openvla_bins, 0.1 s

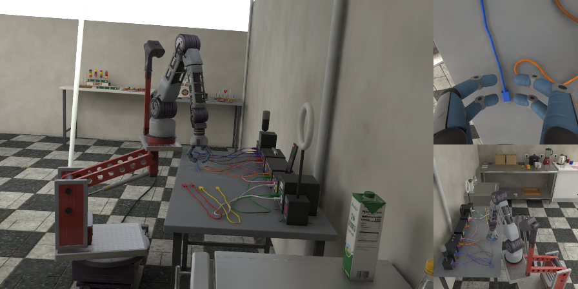R -91 94 2279, 0 98 21, 99 3 -11, 24, tips 19 -20 131, 18 20 131, -18 20 130, -18 -20 131. Base. Camera 1420, 7 -97 -21

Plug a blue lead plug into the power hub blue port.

127 132 124 127 122 128 49 128 128 128 128 128 128 128 128 128 128 128 128 128 128 128
